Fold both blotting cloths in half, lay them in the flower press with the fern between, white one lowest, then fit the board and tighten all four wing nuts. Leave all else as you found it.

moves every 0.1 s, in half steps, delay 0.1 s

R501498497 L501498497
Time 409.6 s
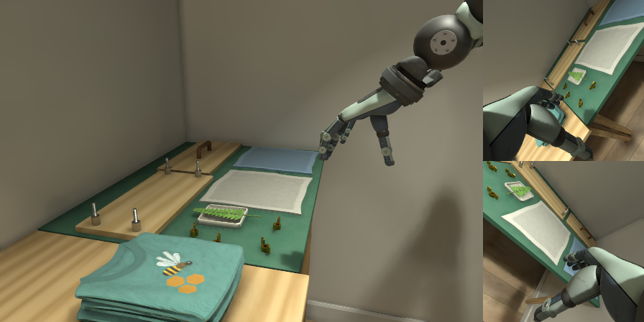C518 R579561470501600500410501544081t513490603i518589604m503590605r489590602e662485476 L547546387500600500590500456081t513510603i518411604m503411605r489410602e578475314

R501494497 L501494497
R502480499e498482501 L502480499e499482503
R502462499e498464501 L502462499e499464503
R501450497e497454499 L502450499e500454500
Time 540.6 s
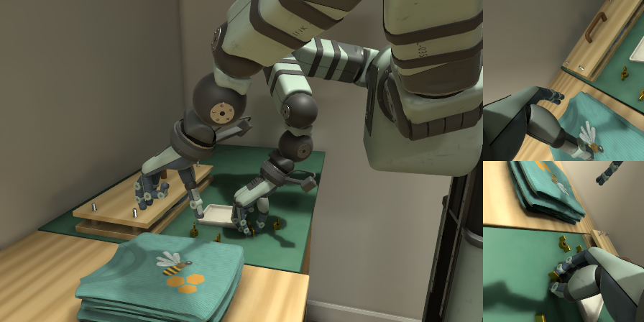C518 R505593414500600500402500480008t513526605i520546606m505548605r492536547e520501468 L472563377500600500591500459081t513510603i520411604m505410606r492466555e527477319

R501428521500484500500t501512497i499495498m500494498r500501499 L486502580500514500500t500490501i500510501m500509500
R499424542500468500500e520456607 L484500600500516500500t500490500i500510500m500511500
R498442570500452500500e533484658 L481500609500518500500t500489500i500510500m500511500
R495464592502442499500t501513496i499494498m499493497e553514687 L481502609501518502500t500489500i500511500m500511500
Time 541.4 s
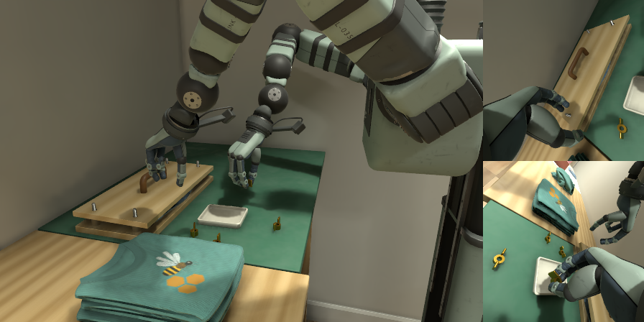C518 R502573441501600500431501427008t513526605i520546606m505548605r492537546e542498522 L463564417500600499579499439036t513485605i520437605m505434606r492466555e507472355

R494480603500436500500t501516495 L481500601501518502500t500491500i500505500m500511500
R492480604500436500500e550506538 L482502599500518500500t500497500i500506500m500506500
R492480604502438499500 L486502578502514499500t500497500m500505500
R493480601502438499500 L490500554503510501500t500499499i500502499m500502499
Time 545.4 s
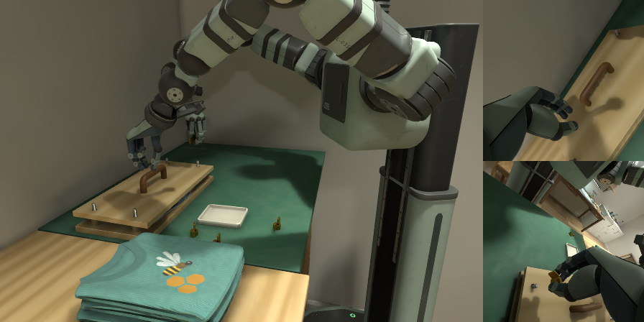C518 R469565492500600501560500420008t513526605i521545606m505548605r492537546e504489544 L448565434500600500591500458013t513473605i520448605m505448605r492466555e517477386

R501512497 L503516497
R500528500 L501538497
R500534500500498500500 L501558497
R499528498 L501566496500498500500
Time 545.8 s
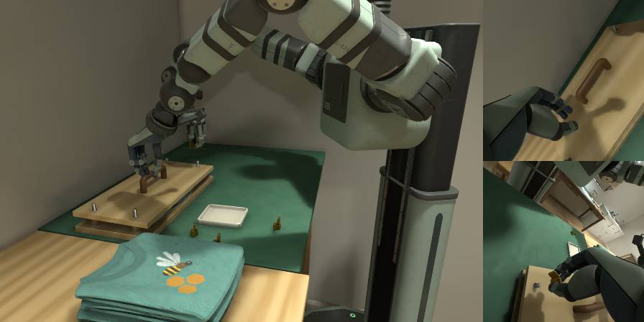C518 R469569492500600501561500421008t513526605i521545606m505548605r492537546e502492544 L448572433500600500591500458013t513473605i520448605m505448605r492466555e514481386

R501516497 L503558495
Rt501512497m500493497 L503540497
L504518499
hold
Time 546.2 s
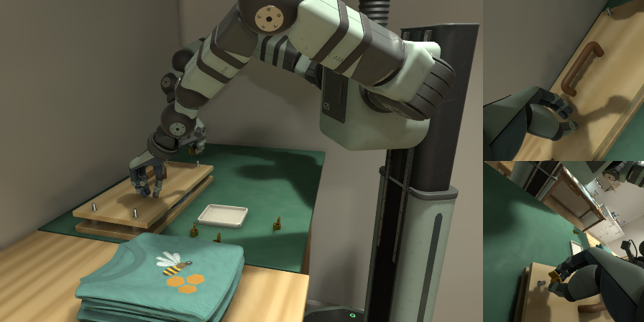C518 R468572492500600501561500421008t513526605i521545606m506548605r492537546e502493544 L448581433500600500591500459013t513473605i520448605m505448605r492466555e511486387

L502500499
R502498499
hold
hold
L502500499
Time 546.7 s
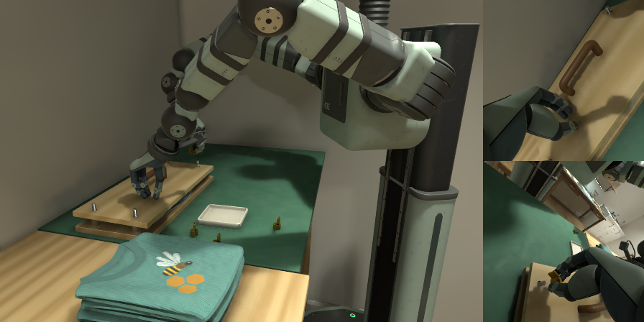C518 R468572492500600501561500421009t513526605i521545606m506548605r492537546e502493544 L448582433500600500591500459013t513473605i520448605m505448605r492466555e511487387

L502506499
L502512499
L502512499
L504516499
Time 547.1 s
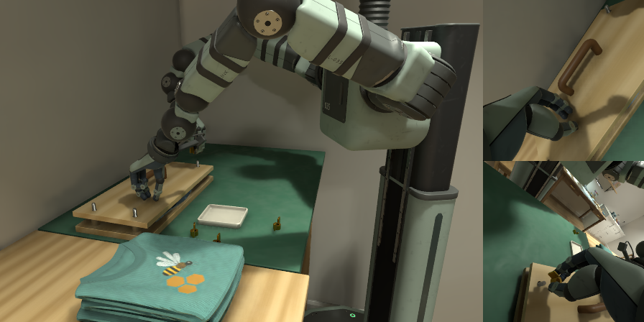C518 R469571492500600501561500421009t513526605i521545606m506548605r492537546e502492544 L448583433500600500591500459013t513474605i520448605m505448605r492466555e510487387

L503518497
hold
L503520497
L505520496
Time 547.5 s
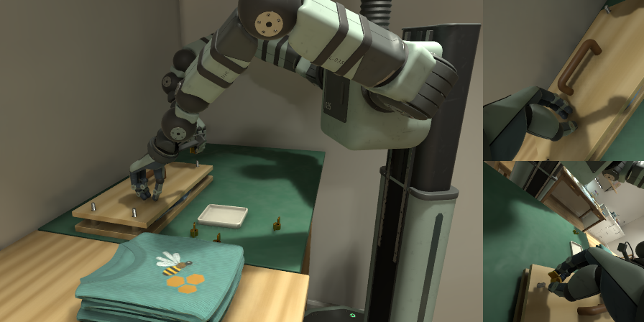C518 R469571492500600501561500421009t513526605i521545606m506548605r492537546e502493543 L448583433499600500591501459012t512473604i520448605m505448605r492466555e510488388

hold
Lt501502500
hold
Rt502512496m499493496
L506520494499500498500t501502501i501501500
hold
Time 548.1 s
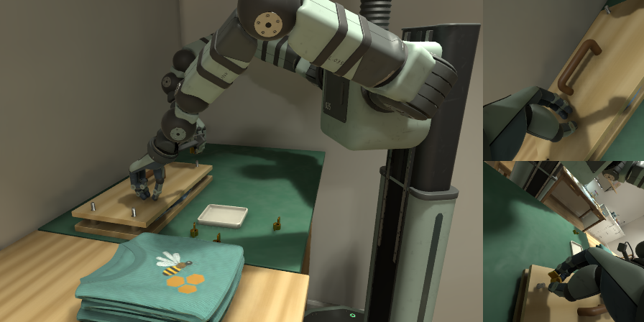C518 R469571492500600501561500421008t514526605i521546606m505548605r492537546e502493543 L448583434499600500591501459012t512473604i520448605m505448605r492466555e510488387

Lt501498500i500502500m500502500
Lt500492498i499505499m500504499r500500498
Lt500489497i498506498m500505498
Lt500492497m500503498r500500497
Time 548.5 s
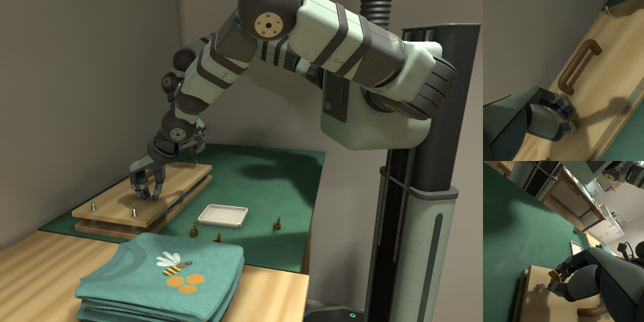C518 R469571492500600501561500421008t515526605i521546606m505548605r492537546e502493543 L448583434499600501591502459007t513469603i520448605m505451605r492466554e510488387

L510520492t499507502i500499501m500496501r500500502
L510520491i501497502r500500502
L510522491i501496502
Rt499512497m500494498 Lt500508502i501495501
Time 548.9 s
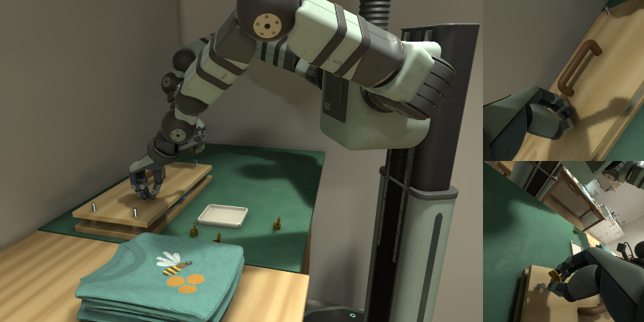C518 R469571492500600501561500421008t515526605i521546606m505548605r492537546e502493543 L447583434498600501591502459005t513468603i520451605m505449604r492466555e510488387

Lt499509502i500495501m500498501
Lt499510503i500495502
Lt499511503i500494502
Lt499512503i501494502
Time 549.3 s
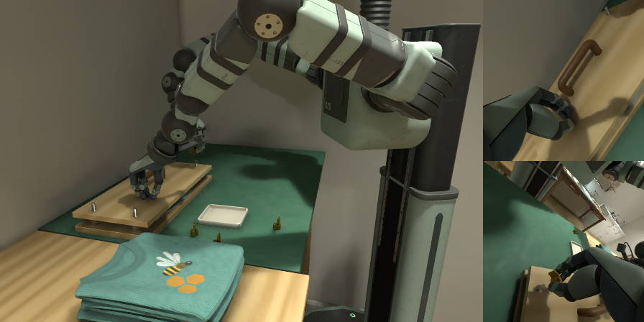C518 R469571492500600501561500421008t513526605i521546606m505548605r492537546e502493543 L447583434498600501591502459006t513468603i519450605m505449605r492466555e510488387

Lt499513503i501493502m500498501
Lt499514503
Lt499515503i501493502m500497502
Lt499516503i501492502
Lt499517503
L510524492
Lt498516502
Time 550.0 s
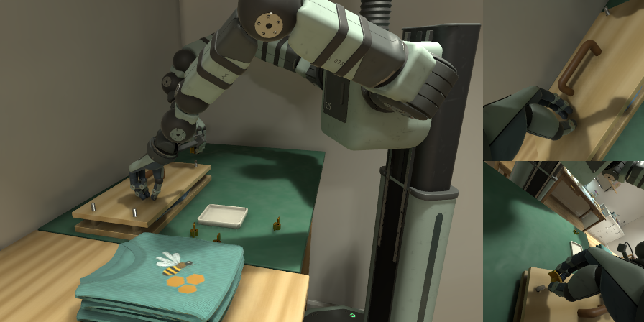C518 R469571492500600501561500421008t513526605i521546606m505548605r492537546e502493543 L447583434498600501591502459012t513472604i520447606m505448606r492466555e510488387

Lt498516502
L508524493
Rm499492496 Li501497500m501498500
hold
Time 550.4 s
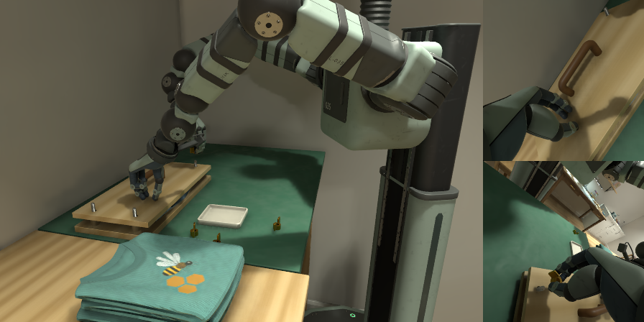C518 R469571492500600501561500421008t513526605i521546606m505548605r492537546e502493543 L447583434499600501591501459017t513475605i520445606m505447606r492466555e510488387

L511524494i501499500
hold
Lt498512502i500502500
Lm500501500
Li499503500
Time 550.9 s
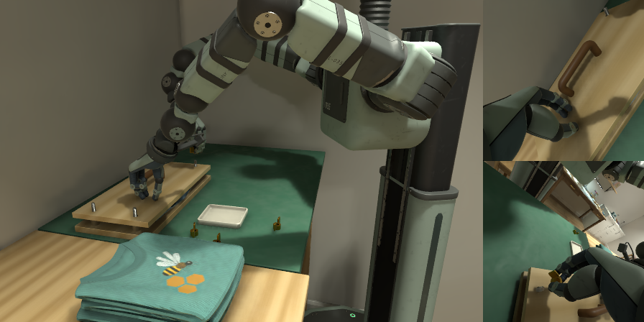C518 R469571492500600501561500421008t513526605i521546606m504548605r492537546e502493543 L447583434499600501591501459017t512475605i521445606m506446606r492466555e510488388

Lt499511501i499503499m499502499
R497502503
R490504509499500498500
R492508509 Lt499511502
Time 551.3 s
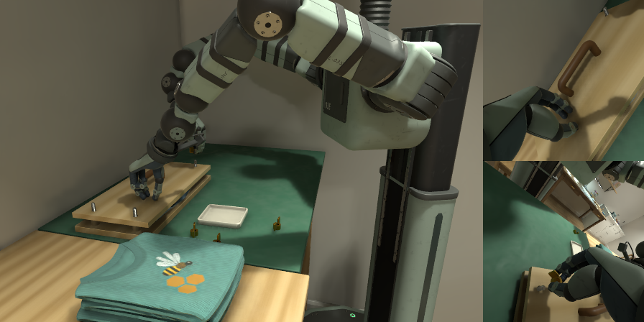C518 R468572493501600500561500421008t513526605i521546606m504548605r492537546e501493543 L447583434499600501591501459014t512475604i520448605m505448605r492466555e510488388

R497514503
R500512500
Lt499510501
Lt499510501
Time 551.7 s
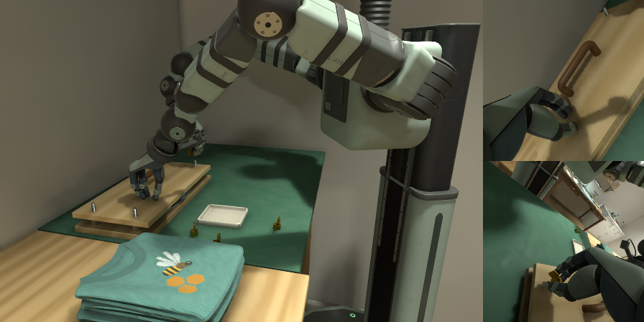C518 R467574494501600500561499421008t513526605i521546606m504548605r492537546e501494543 L448583434499600500591501459014t512474604i520448605m505448605r492466555e510488388

hold
Lt500510502
R501502497
R501506497
R501510497
R501510497
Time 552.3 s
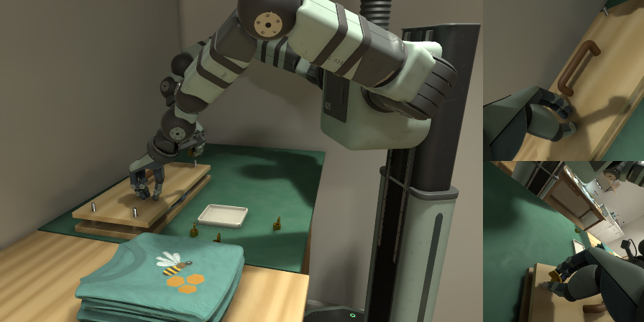C518 R467575494501600500561499421008t513526605i521546606m504548605r492537546e501495543 L448583434499600500591501459014t512474604i520448605m505448605r492466555e510488388

R501510497 Lt500510502
R501510497
R499510498
R499508498t499511496m500493497
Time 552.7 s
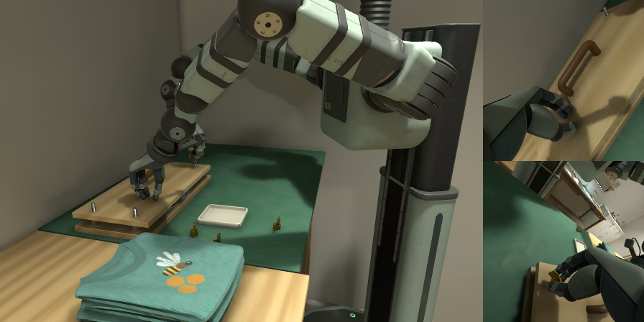C518 R468577494501600500561499421008t513526605i521546606m504548605r492537546e500496543 L448583434499600500591501459014t512474605i520448605m505448605r492466555e510488388

R501508497
R501510497 Lt500509501
R501510497
R499510498
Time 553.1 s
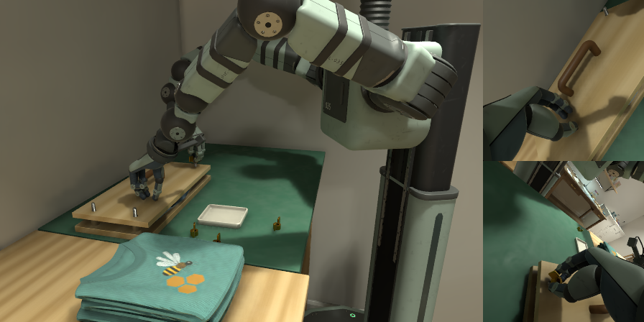C518 R468579494501600500561499421008t513526605i521545605m504548605r492537546e500497542 L448583434499600500591501459014t512474604i520448605m505448605r492466555e510488388

R501510497 L508522493
R501510497 Lt500508502
R501506497
R501498497t500515496
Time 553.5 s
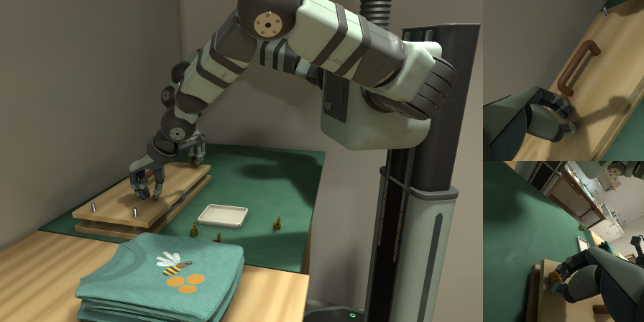C518 R468581494501600500561499421008t513525605i520545605m504547605r492537546e499498542 L448583434499600500591501459014t513474604i520448605m505448605r492466555e510488388

Ri498495498m500493496 Lt500508502
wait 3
Lt500507502
R499500496t500512497i499496499m500494498
Rt500505499i500499499m500498499
Rt500499500i500500499m500501500
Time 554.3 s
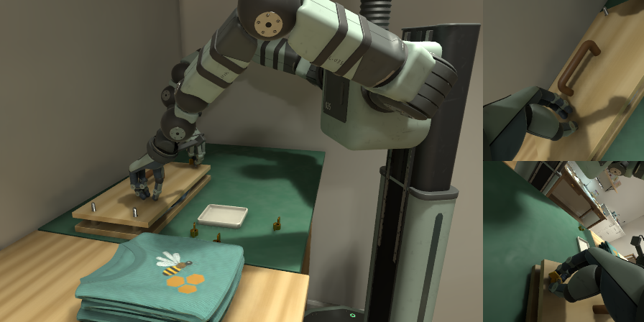C518 R468581494501600500561499421009t513525605i520545606m504548605r492537546e499497542 L448583434499600500591501459013t513473605i520448605m505448605r492466555e510488387

Ri500501500
Rm500501500 Lt500508501
Rt500500499i500501500m500501500
Rt500498500i499502500m500503500
Rt500495499i499508499m500506500r500499502
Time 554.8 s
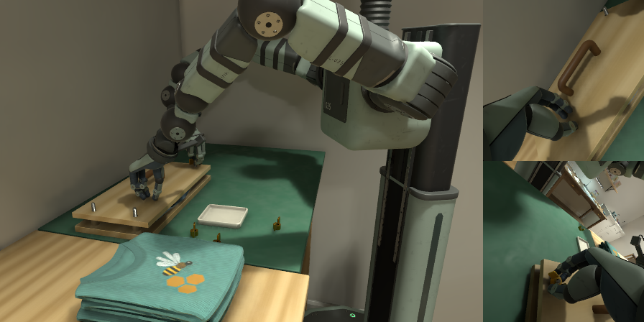C518 R467581494501600500561499421013t513523605i520548605m504550605r492537546e499497542 L448583434499600500591501459013t513474605i520448605m505448605r492466555e510488387

Rt500491499i500515499m500510500r500498505
Rt500491500i500515500m501512501r500498506
Rt500493500i500512500m501511500r500498506
Rt500497500r500499504
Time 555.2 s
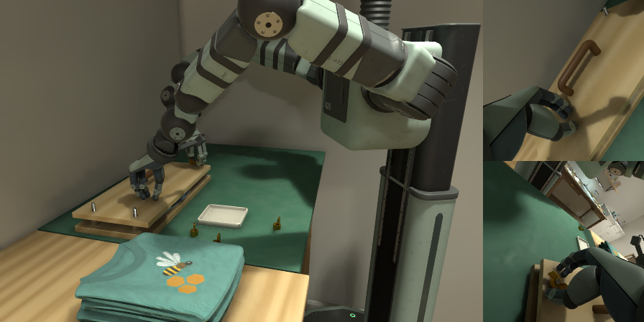C518 R467581494501600500561499421038t513513604i519564605m505564605r492534553e499497542 L448583434499600500591501459013t513474604i520448605m505448605r492466555e510488387

Ri500502500m500503500r500500503
hold
R503500497r500500501 Lt499507501
R515494493501504502500
R528490489499508503500t500501500
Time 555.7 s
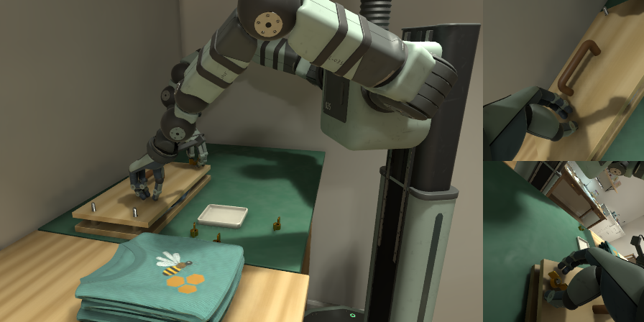C518 R468581493501600500561500421040t513513604i519565605m505565605r492534555e500497543 L448583434499600500591501459013t513474604i520448605m505448605r492466555e510488387

R532492487499510503500
R529496484500512500500
R522500476499512498500
R517500467499510498500
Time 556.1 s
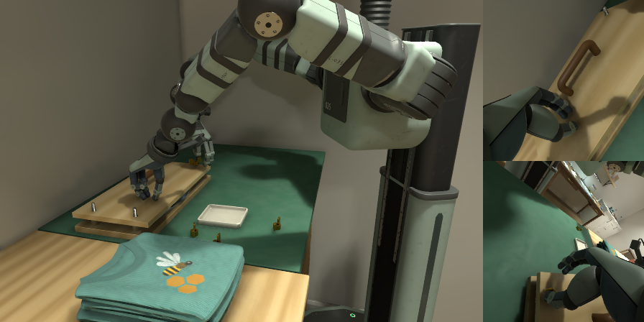C518 R474579491500600500554500416043t511510604i520565605m505565605r492534555e503498549 L448583434499600500591501459014t512474604i520448605m505448605r492466555e510488387

R502500461500510500500 Lt500506502
R487500460500510500500t501506500
R471500470500510500500
R461500485500510500500t498506500
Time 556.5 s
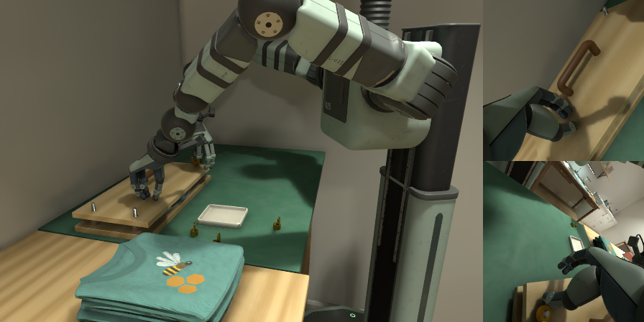C518 R473580484500600500548500412041t515511604i520565605m505565605r492534555e501499546 L448583434499600500591501459013t513473604i520448605m505448605r492466555e510488387

R460500500500512500500t497504500
R465500516500512500500t496502500
R477502526500510500500t496499500
R488502533500510500500t496497500
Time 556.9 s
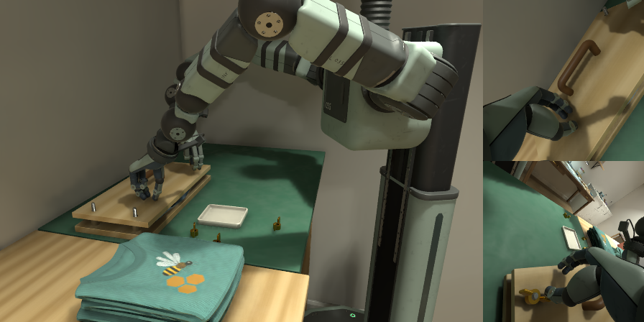C518 R466579485500600500540500408034t514519604i520565605m505565605r492534555e501500546 L448583433499600500591501459012t513473604i520448605m505448605r492466555e510488387

R502502533500510500500t497495500
R514502529500510500500t498494500
R523502520500510500500t500493501 Lt499507501
R529502512502512499500t501493501e522510535
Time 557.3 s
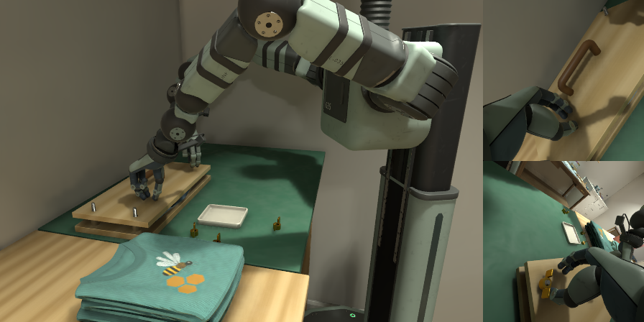C518 R466580491500600499533500406035t509517604i520565605m505565605r492534555e505500552 L448583433500600501591501459013t513473604i520448605m505448605r492466555e510488387

R531500498502512499500t503494501 Lt498507501
R530502488499512498500t505495500
R525500475499510498500t506498500
R518500467500510500500t507501500
